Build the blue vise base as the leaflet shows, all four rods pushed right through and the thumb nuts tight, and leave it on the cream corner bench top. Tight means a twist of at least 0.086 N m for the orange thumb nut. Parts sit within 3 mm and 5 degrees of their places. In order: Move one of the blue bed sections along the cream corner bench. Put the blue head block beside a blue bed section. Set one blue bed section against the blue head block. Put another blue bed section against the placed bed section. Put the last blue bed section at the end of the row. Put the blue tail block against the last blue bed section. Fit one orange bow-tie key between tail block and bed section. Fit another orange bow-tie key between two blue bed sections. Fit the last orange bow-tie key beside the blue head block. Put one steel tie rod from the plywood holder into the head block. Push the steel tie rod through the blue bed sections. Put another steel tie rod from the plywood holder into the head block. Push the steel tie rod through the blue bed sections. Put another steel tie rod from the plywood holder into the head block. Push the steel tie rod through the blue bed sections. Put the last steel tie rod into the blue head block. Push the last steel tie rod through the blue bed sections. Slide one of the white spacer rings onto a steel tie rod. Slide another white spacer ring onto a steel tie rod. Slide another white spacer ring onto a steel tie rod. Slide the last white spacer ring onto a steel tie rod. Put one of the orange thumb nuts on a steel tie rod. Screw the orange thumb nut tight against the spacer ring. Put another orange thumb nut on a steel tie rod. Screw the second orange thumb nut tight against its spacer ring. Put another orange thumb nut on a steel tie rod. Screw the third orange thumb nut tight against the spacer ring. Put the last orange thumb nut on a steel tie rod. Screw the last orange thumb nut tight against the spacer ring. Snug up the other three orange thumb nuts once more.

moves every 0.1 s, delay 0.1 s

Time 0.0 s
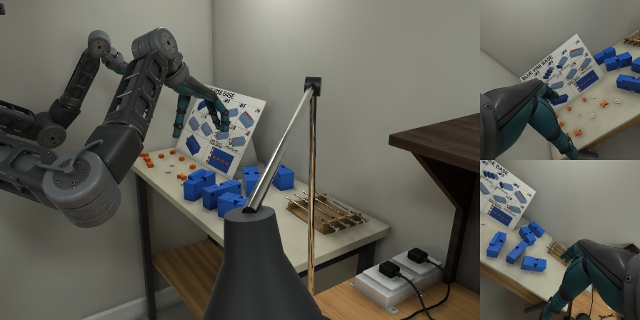C520 R474575502499600500584501555096t515488623i521606624m504606625r487607622e436575412 L412584620500600500416500445096t515512623i521394624m504394625r487393622e336607608

hold
B504500500
B514500500
B527500500
B541500501
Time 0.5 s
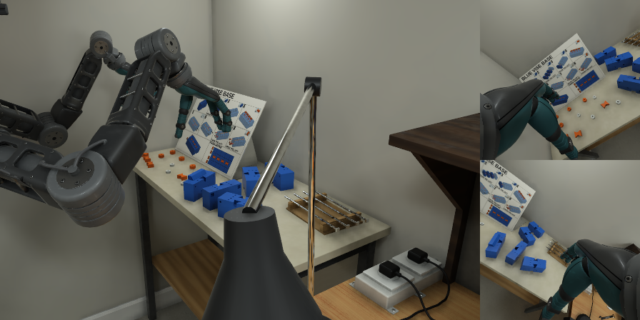C520 R478576504499600500584501555096t515488623i521606624m504606625r487607622e440575415 L416584622500600500416500445096t515512623i521394624m504394625r487393622e341607611

B551500501
B559500501
B562500501
B563500501
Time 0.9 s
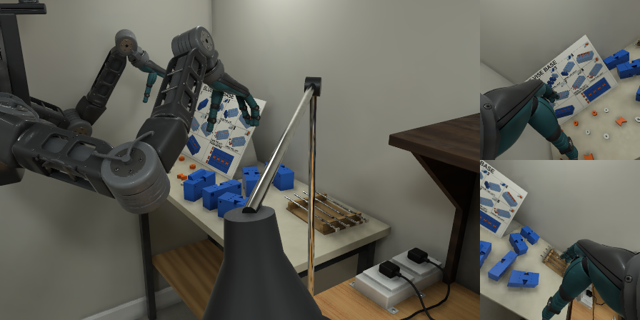C520 R496576516499600500584501555096t515488623i521606624m504606625r487607622e455575425 L433584634500600500416500445096t515512623i521394624m504394625r487393622e355607620

B560500501
B554500501
B545500501
B533499500
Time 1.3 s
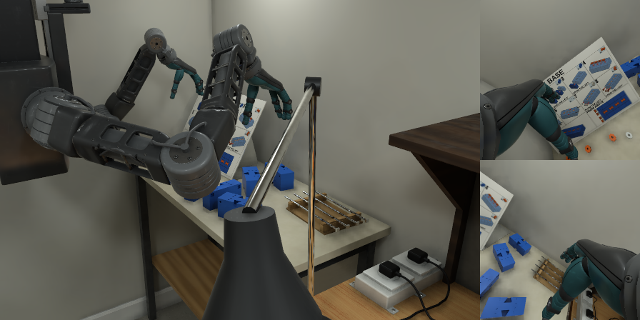C520 R517575531499600500583501555096t515488623i521606624m504606625r487607622e477575440 L454584649500600500417500445096t515512623i521394624m504394625r487393622e376607635

B520499500
hold
hold
hold
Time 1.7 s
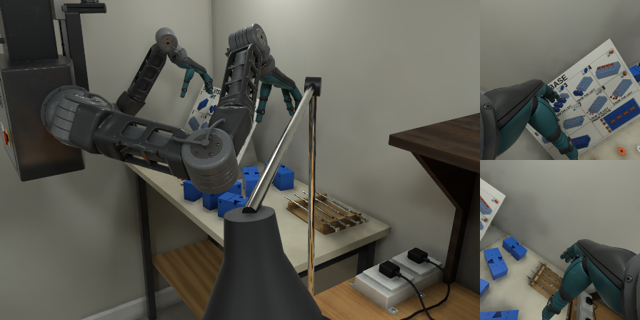C520 R523575534499600500583501555096t515488623i521606624m504606625r487607622e485575445 L459584652500600500417500445096t515512623i521394624m504394625r487393622e384607640

hold
hold
hold
hold
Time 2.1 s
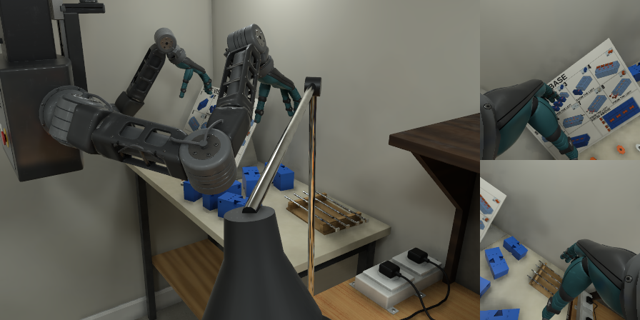C520 R523575534499600500583501555096t515488623i521606624m504606625r487607622e485575445 L459584652500600500417500445096t515512623i521394624m504394625r487393622e384607640

hold
hold
hold
R498501502502500501500
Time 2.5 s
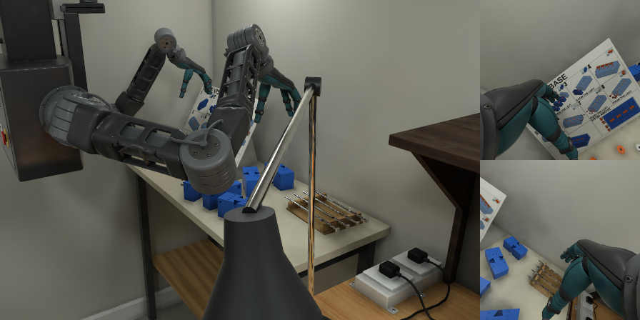C520 R523575534499600500583501555096t515488623i521606624m504606625r487607622e485575445 L459584652500600500417500445096t515512623i521394624m504394625r487393622e384607640

R496502506504500504500
R493504510506500506500
R491505513508500508500e499501498
R487505516510499511500
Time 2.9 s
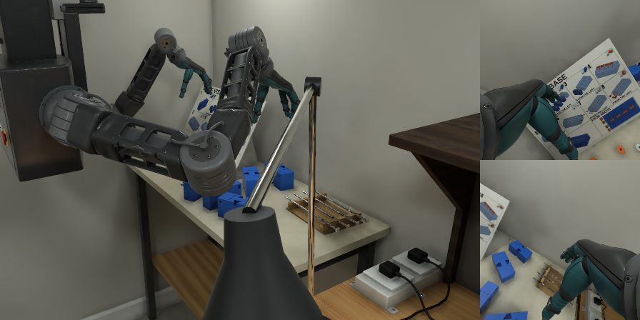C520 R520577538493600507583502555096t515488623i521606624m504606625r487607622e485576445 L459584652500600500417500445096t515512623i521394624m504394625r487393622e384607640

R485504518512500513500
R482503522515501516500e498506498
R479501524517502520500e498504498
R477499524518502524500e498504498
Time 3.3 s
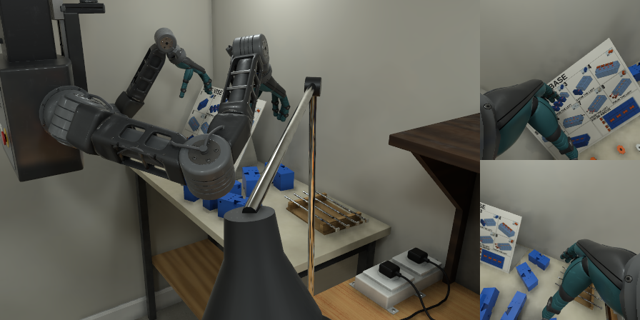C520 R512578547472593526582509556096t515488623i521606624m504606625r487607622e484578444 L459584652500600500417500445096t515512623i521394624m504394625r487393622e384607640

R475495524519503527500e497508497
R475490524519505530500e497508497
R476485524520506534500e497508498
R480479522520507538500e497508498
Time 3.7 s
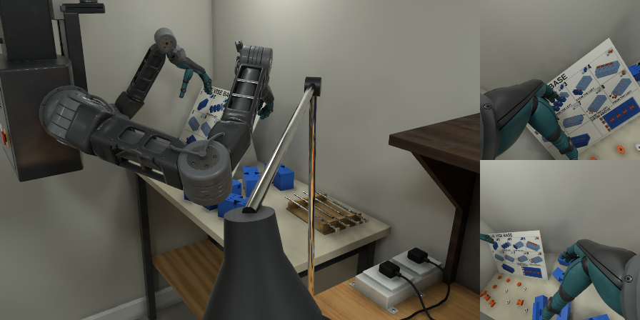C520 R501574558441564550578528556096t515488623i521606624m504606625r487607622e483580444 L459584652500600500417500445096t515512623i521394624m504394625r487393622e384607640

R485474518520508542500e496509497
R492470515519509546500e495510495
R500467511518510550500e495509496
R510466507517510553500e495509496
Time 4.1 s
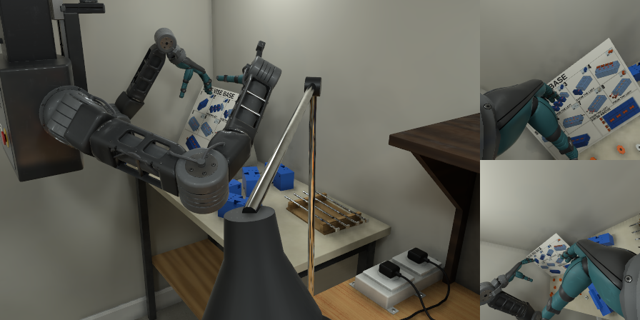C520 R495560566427502569558556559096t515488623i521606624m504606625r487607622e482584443 L459584652500600500417500445096t515512623i521394624m504394625r487393622e384607640

R521468503516510556500e495509496
R531473499515510558500e494509494
R539477495515509560500e494508494
R543482491515508561500e494506494
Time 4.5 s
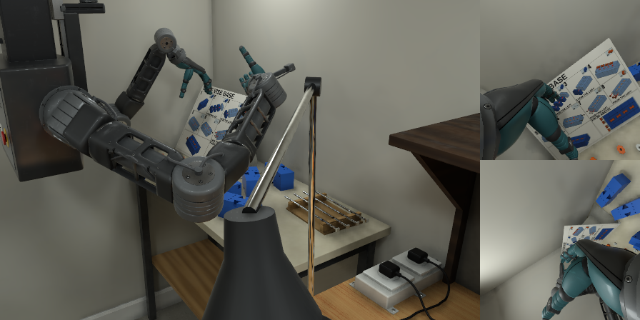C520 R506544567465438570511572569096t515488623i521606624m504606625r487607622e480588441 L459584652500600500417500445096t515512623i521394624m504394625r487393622e384607640

R543486489514507561500e495503493
R538490488513506561500e495498490
R532495487513505561500e496494490
R526502488513504560500
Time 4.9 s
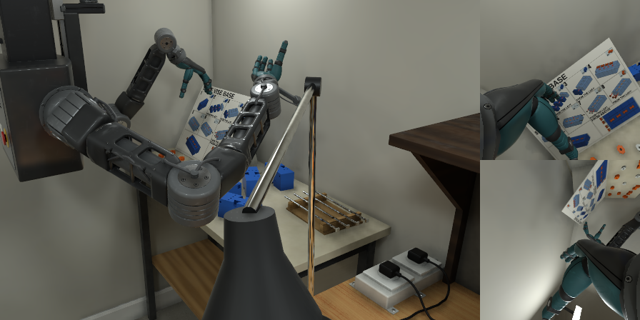C520 R526538562539427556463543582096t515488623i521606624m504606625r487607622e478589438 L459584652500600500417500445096t515512623i521394624m504394625r487393622e384607640

R519512490512504558500
R513521491510504557500
R506530491508504556500
R498537491507505554500
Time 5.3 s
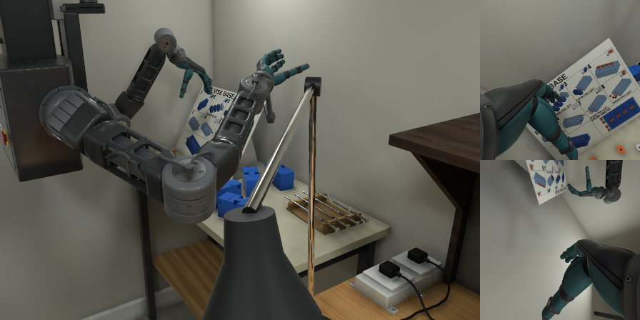C520 R536546557587476543453490588096t515488623i521606624m504606625r487607622e476585434 L459584652500600500417500445096t515512623i521394624m504394625r487393622e384607640

R491542491505507552500
R484546491503508550500
R479547489501509548500e496492491
R475548487500510545500e496490492
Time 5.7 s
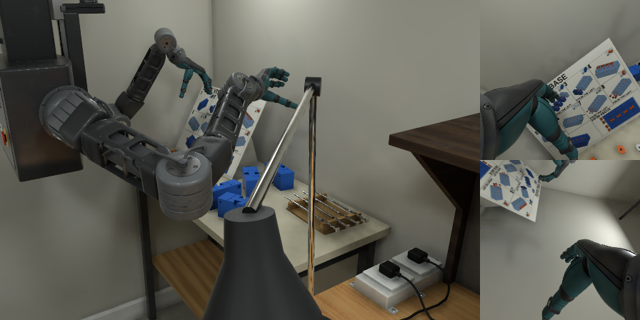C520 R531567553584542535484458589096t515488623i521606624m504606625r487607622e475581430 L459584652500600500417500445096t515512623i521394624m504394625r487393622e384607640

R472547485498511542500
R470545484496511539500
R469541484494511535500
R469536483494510531500
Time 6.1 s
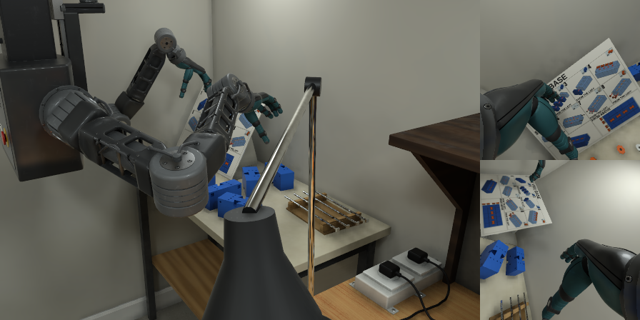C520 R518589546549585521524464590096t515488623i521606624m504606625r487607622e473578427 L459584652500600500417500445096t515512623i521394624m504394625r487393622e384607640

R471530483494510527500
R473525484493509523500
R476520486493508520500
R480516488494507516500
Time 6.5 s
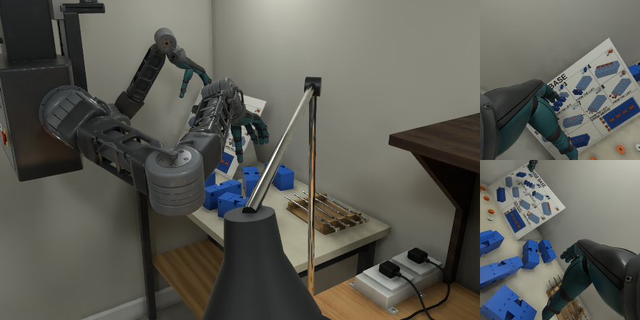C520 R503603538512599506548489587096t515488623i521606624m504606625r487607622e471576425 L459584652500600500417500445096t515512623i521394624m504394625r487393622e384607640

R485512491495505512500
R489508493497503508500
R493504496498502505500
hold
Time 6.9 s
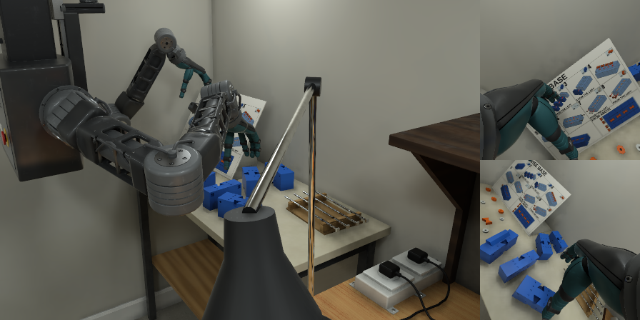C520 R497606534499600500553500585096t515488623i521606624m504606625r487607622e471576425 L459584652500600500417500445096t515512623i521394624m504394625r487393622e384607640

hold
hold
R500521500t500510501i500490501m500489500r500489500
R500542500t500511501i500488501m500488500r500488500
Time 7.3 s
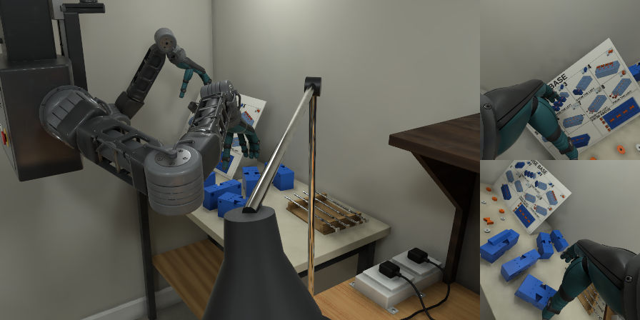C520 R497609534499600500553500585096t515491624i521602625m504603625r488604622e471576424 L459584652500600500417500445096t515512623i521394624m504394625r487393622e384607640

R500551500t500513501i500488500m500488500r500489500
R500546500t500505501i500499500m500499500r500495500
R500529500t500516501i500492501m500496500r500496500
Rt500505500i500496500m500498500
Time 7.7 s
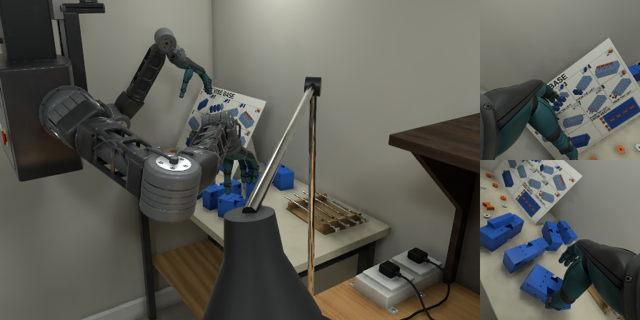C520 R497628534499600500553500585073t515505625i521592626m504594625r488592622e469579423 L459584652500600500417500445096t515512623i521394624m504394625r487393622e384607640

Rt500514499i500490500m500494500
R500500499t500494499i500502499m500499500
Rt500492499i500504500
R500500500m500501500
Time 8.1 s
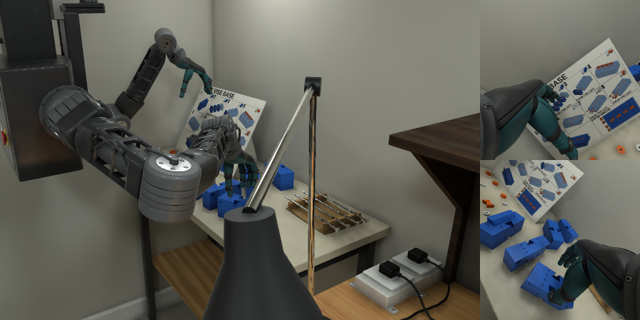C520 R497628534499600500553500585064t515510625i521587625m504590625r488591622e469579423 L459584652500600500417500445096t515512623i521394624m504394625r487393622e384607640

hold
Rt500499500
R500502500
R500510500
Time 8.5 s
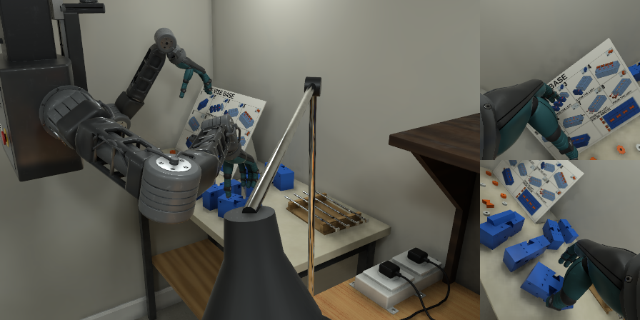C520 R497628534499600500553500585072t515503624i521590626m504590625r488591622e469579423 L459584652500600500417500445096t515512623i521394624m504394625r487393622e384607640

R500520501
R500524501
R500523501501499500500
R500514500
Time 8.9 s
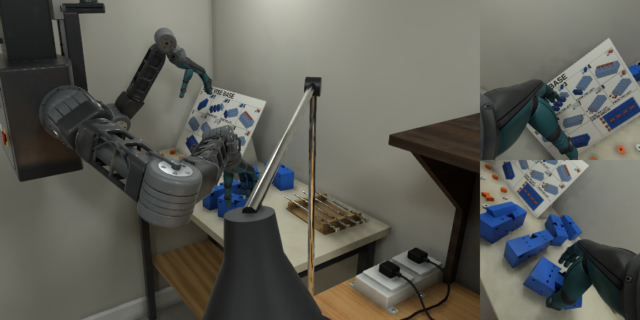C520 R497636535499600500553500585072t515503624i521590626m504590625r488591622e469581424 L459584652500600500417500445096t515512623i521394624m504394625r487393622e384607640

R500505500500500500500
hold
Rt500506500i500496500m500495500r500495500
hold
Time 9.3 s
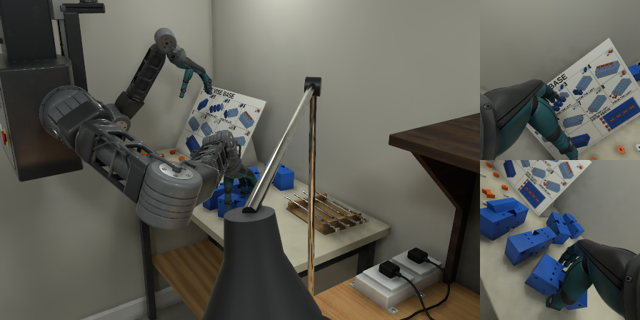C520 R497638535499600501553500585072t515504624i521590626m504590625r488591622e468583424 L459584652500600500417500445096t515512623i521394624m504394625r487393622e384607640

Rt500505500i500496500m500495500r500495500
Rt500505500i500496500m500495500r500495500
Rt500505500i500496500m500495500r500495500
Rt500504500i500496500m500495500r500495500
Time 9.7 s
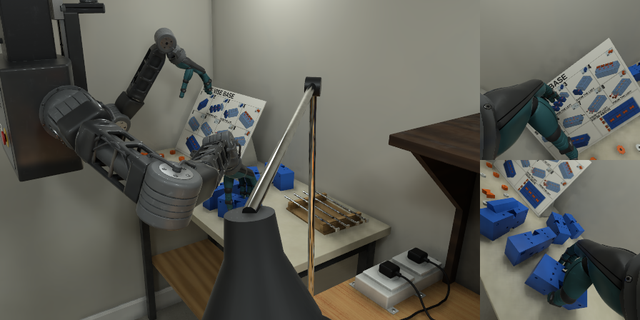C520 R497638535499600501553500585056t515512624i521584626m504582625r488583622e468583424 L459584652500600500417500445096t515512623i521394624m504394625r487393622e384607640

Rt500504500i500495500m500495500r500495500
Rt500504500i500495500m500495500r500495500
Rt500504500i500495500m500495500r500495500
Rt500499500i500495500m500500499r500495500
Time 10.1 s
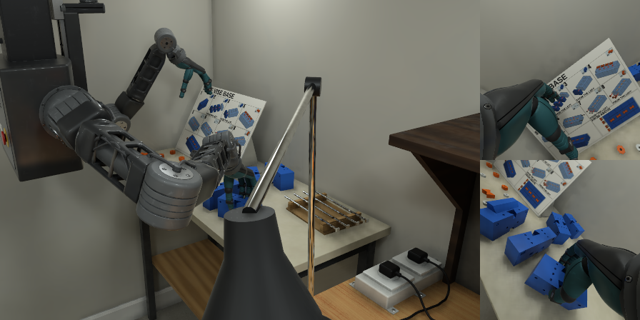C520 R497638535499600501553500585048t515515624i521578626m504578626r488577622e468583424 L459584652500600500417500445096t515512623i521394624m504394625r487393622e384607640

Ri500494500m500501500r500501500
Rt500506500i500498500m500498500r500499500
Rt500515498i500495499m500495499r500498499
Rt501523496i500491498m500493498
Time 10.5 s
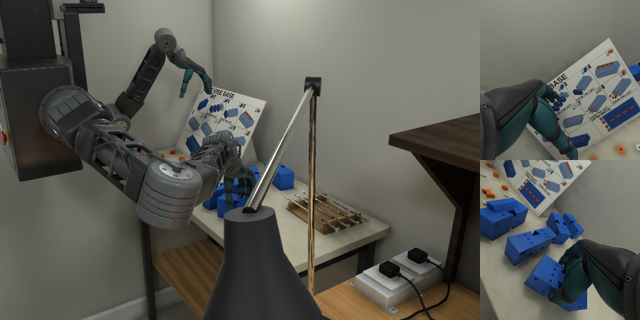C520 R497638535499600501553500585047t515514625i521576626m504576625r488576622e468583424 L459584652500600500417500445096t515512623i521394624m504394625r487393622e384607640

Ri500490498r500497499
Rt501522496i500488498m500493499
hold
R501499499500499500500
R503492497500495500500
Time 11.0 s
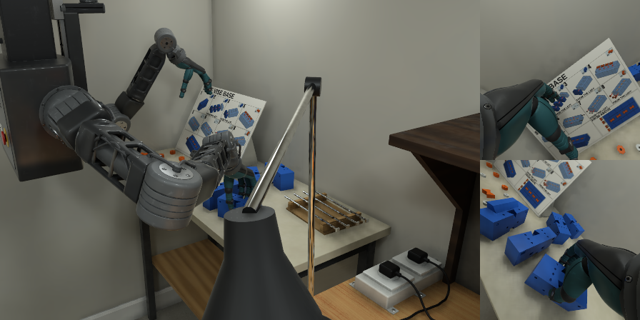C520 R497638535499600501553500585045t516516624i521576626m504576625r487576621e468583424 L459584652500600500417500445096t515512623i521394624m504394625r487393622e384607640

R506485493500488500500
R512487486500479500500
R518494480500473500500
R521498477500470500500
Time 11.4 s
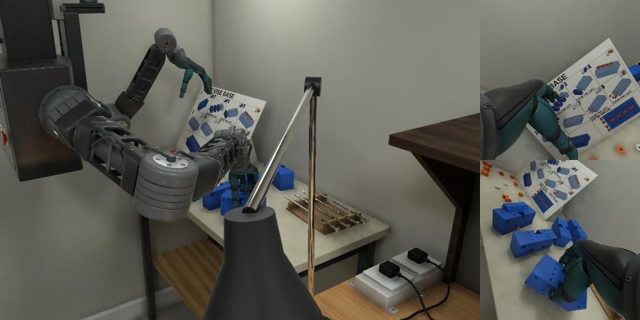C520 R500634530499600500533500595045t516516624i521576626m504576625r487576621e467577421 L459584652500600500417500445096t515512623i521394624m504394625r487393622e384607640

R521498477500469500500
R521499477500467500500
R521499476500465500500
R521500476500466500500e511516515
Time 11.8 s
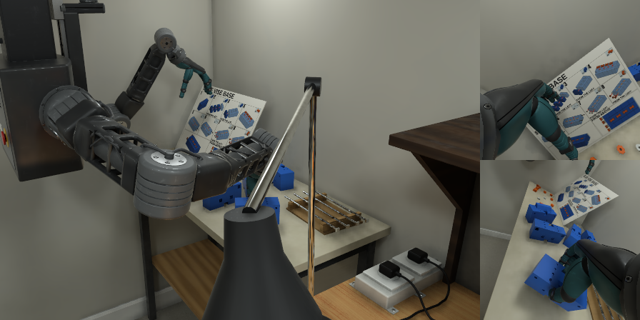C520 R510634520499600500487500599045t516516624i521576626m504576625r487576621e467576421 L459584652500600500417500445096t515512623i521394624m504394625r487393622e384607640

R519501478500469500500e511516516
R515504483500476500500e510513515
R508509489499485500500
R504511494499492500500
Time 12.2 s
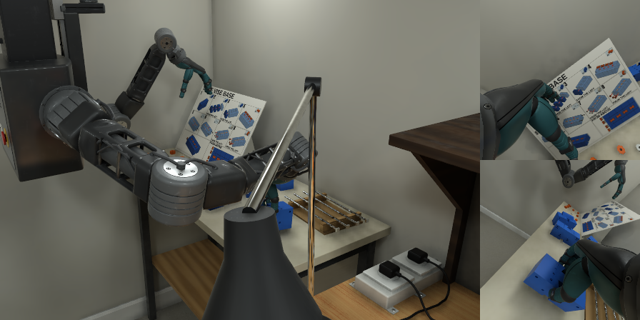C520 R517635512499600501449499586045t516516624i521576626m504575625r487576621e472582427 L459584652500600500417500445096t515512623i521394624m504394625r487393622e384607640

R501511498
R501508499
R500504500
Rt499512498i499493499m500497499r500499500
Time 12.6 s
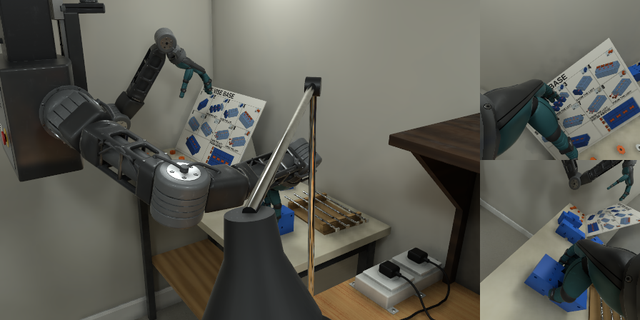C520 R518638511499600501445499584045t516516624i521576626m504575625r487575621e472584429 L459584652500600500417500445096t515512623i521394624m504394625r487393622e384607640

Rt500501500i500499500m500499500r500500501
Rt500498500i500502500m500502500r500502500
R500503500t500497500i500504500m500504501r500504500
Rt500492500i500510500m500510500r500509500
Rt499492500i500509500m500510500r500509500
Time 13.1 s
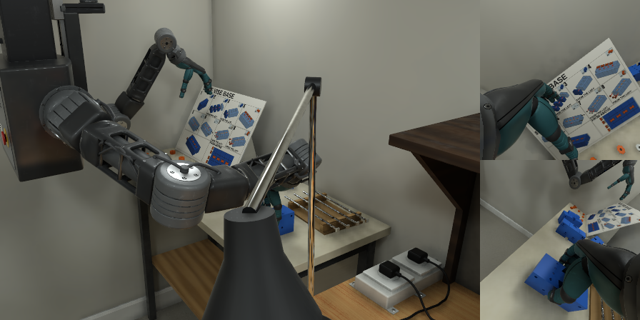C520 R518639511499600500445499584051t516512624i521579626m504578625r487578621e472585429 L459584652500600500417500445096t515512623i521394624m504394625r487393622e384607640

Rt499496500m500506500
Rr500503500
Rt500501500
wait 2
R500488500
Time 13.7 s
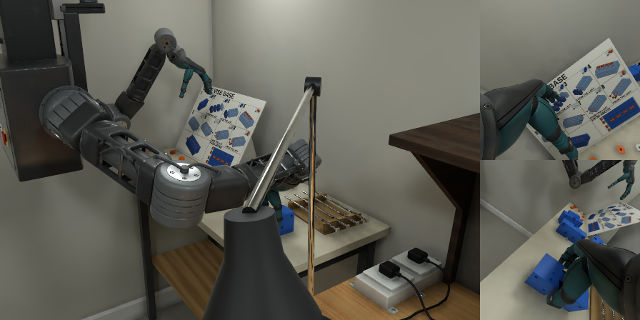C520 R518639511499600500445499584065t515507624i521587626m504586625r487586621e472585429 L459584652500600500417500445096t515512623i521394624m504394625r487393622e384607640

R498477502t500501500r500499500
R493471510t500505500i500498500m500498500
R485473521500499500500t499500500i500501500m500499500
R474483536500498500500t500505500i500498500m500498500
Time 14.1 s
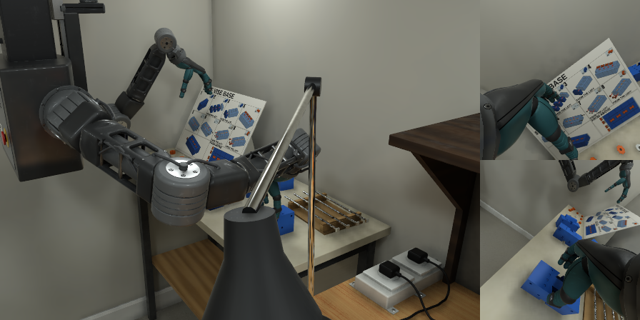C520 R516631513499600500445499584063t515508625i521586626m504586625r487586621e473583429 L459584652500600500417500445096t515512623i521394624m504394625r487393622e384607640

R465494547500498500500t500499500i500499500m500501500
R461500552500498500500m500501500
R461501552500498501500e512516527
R462501552500498501500
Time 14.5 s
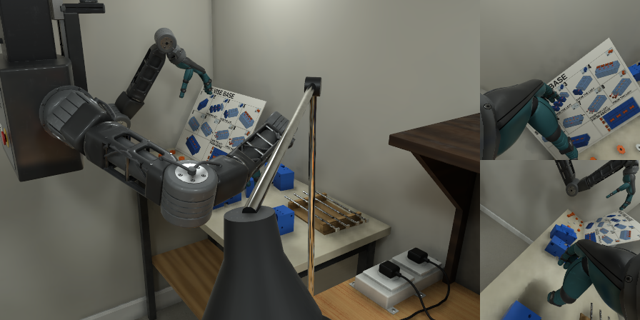C520 R501627533499600500442500582061t515509625i521585626m504586625r487586621e478589439 L459584652500600500417500445096t515512623i521394624m504394625r487393622e384607640

R463501550501498500500
R466501544501498500500
R473500535501498500500
R485500520
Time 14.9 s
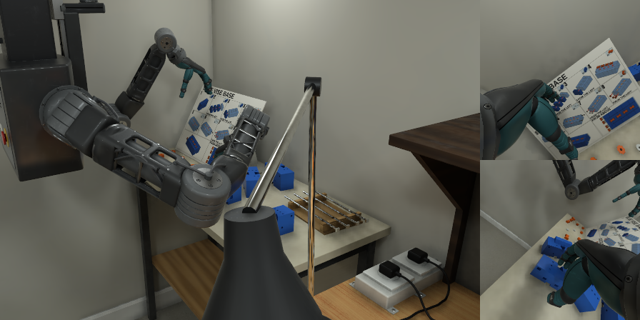C520 R487627551499600500440500580062t515509625i521585626m504586625r487586621e481595449 L459584652500600500417500445096t515512623i521394624m504394625r487393622e384607640

hold
R500500500500500500500
hold
R500500500
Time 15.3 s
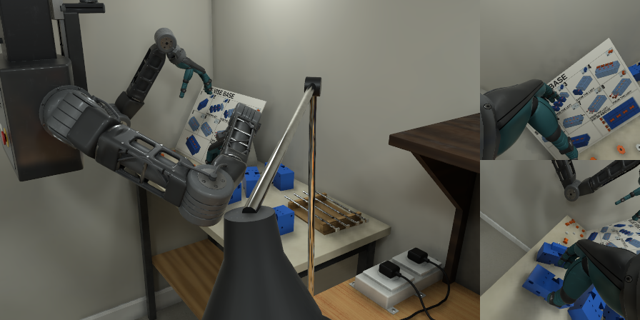C520 R483627556499600500439500580062t515509625i521585626m504586625r487586621e482597454 L459584652500600500417500445096t515512623i521394624m504394625r487393622e384607640

hold
hold
hold
R500511500
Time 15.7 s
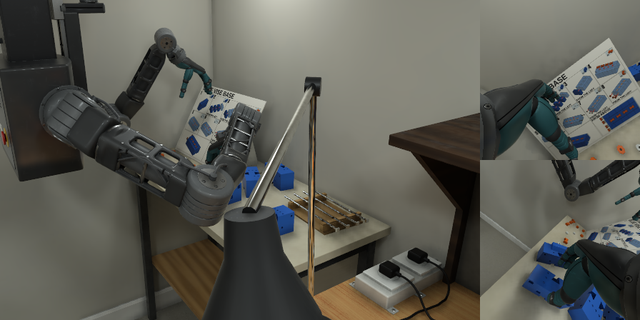C520 R483627556499600500439500580062t515509625i521585626m504586625r487586621e482597454 L459584652500600500417500445096t515512623i521394624m504394625r487393622e384607640

R500522500
R499527500
R499525500
R500515500
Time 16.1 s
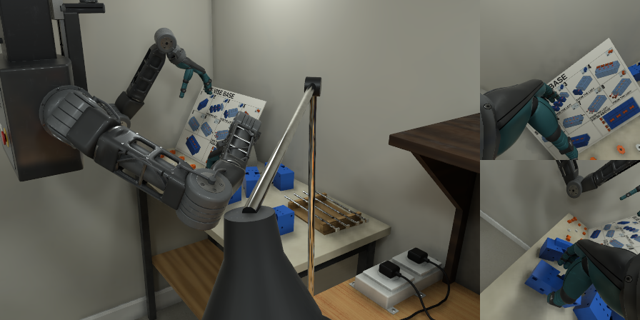C520 R483634556499600500439499580062t515509625i521585626m504586625r487586621e481599453 L459584652500600500417500445096t515512623i521394624m504394625r487393622e384607640

R501505500
hold
Rt500504500i500496500m500495500r500495500
R500500500
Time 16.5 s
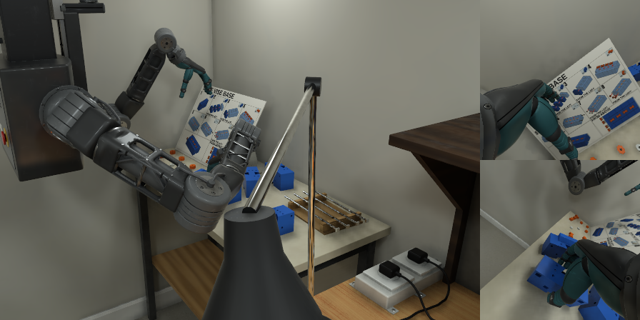C520 R483638557499600500439499580062t515509625i521585626m504586625r487586621e480600453 L459584652500600500417500445096t515512623i521394624m504394625r487393622e384607640

Rt500504500i500496500m500495500r500495500
Rt500504500i500495500m500495500r500495500
Rt500504500i500495500m500495500r500495500
Rt500504500i500495500m500495500r500495500
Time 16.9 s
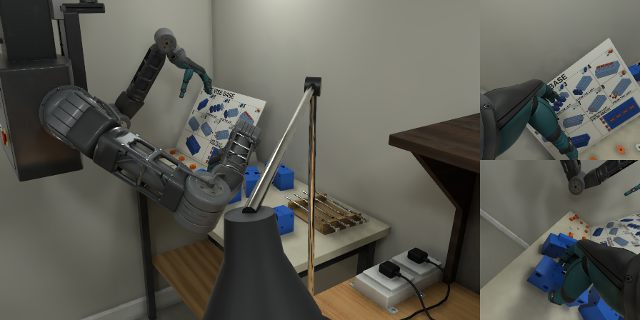C520 R483638557499600500439499580051t515513625i521580626m504579625r487579621e480600453 L459584652500600500417500445096t515512623i521394624m504394625r487393622e384607640

Rt500504500i500494500m500495500r500495500
Rt500504500i500494500m500495500r500495500
Rt500504500i500494500m500495500r500495500
Rt500505500i500494500m500494500r500495500
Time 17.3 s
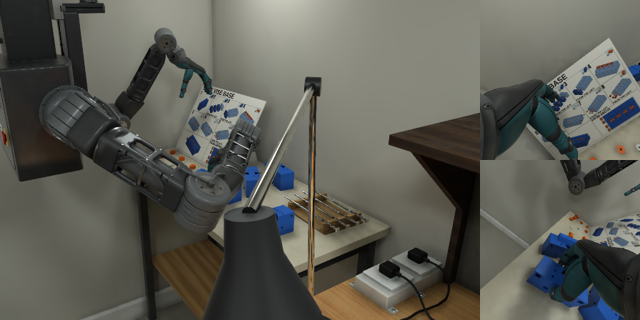C520 R483638557499600500439499580039t515518625i521572626m504572626r487572622e480600453 L459584652500600500417500445096t515512623i521394624m504394625r487393622e384607640

Rt500501500i500498500m500499500r500494500
Rt500509498i500495498m500499499r500499500
Rt501518496i500492497m500497498r500498499
Rt501523495i499489497m500495498r500497499
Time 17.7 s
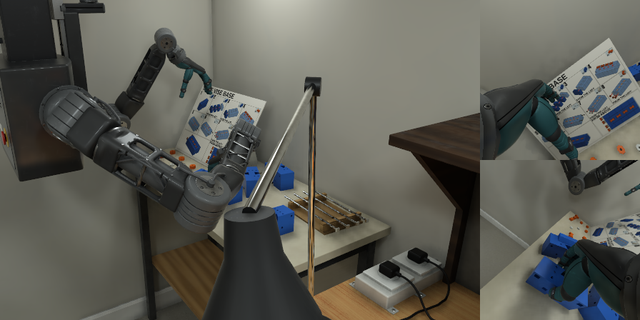C520 R483638557499600500439499580036t516519625i521570625m504570625r487569622e480600453 L459584652500600500417500445096t515512623i521394624m504394625r487393622e384607640

Rt501521495r501497499
Ri500487497m501494498
Ri500487497
R501498499t500520495
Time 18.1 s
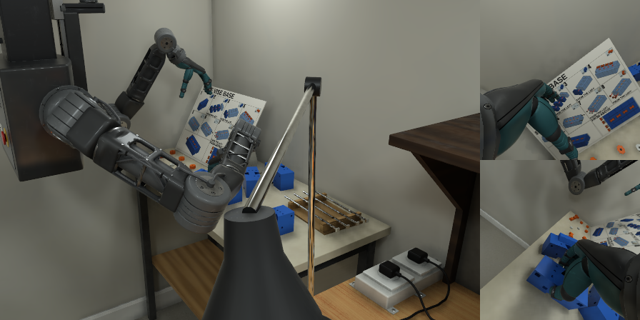C520 R483638557499600500439499580035t516520624i521570625m504570625r488569622e480600453 L459584652500600500417500445096t515512623i521394624m504394625r487393622e384607640

R505490494
R512483485501501500500
R525486470501503500500
R536494456500504500500e494479468
